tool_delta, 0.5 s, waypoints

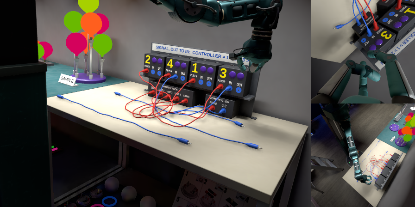R 351 148 963, 12 74 67, 13 -68 72, 31, tips 0 30 107, 18 11 153, -18 11 152. Base. Camera 367, 2 29 96, 100 -8 0

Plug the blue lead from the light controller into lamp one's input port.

R501416591t500500500i500500500m500500500 B500500500
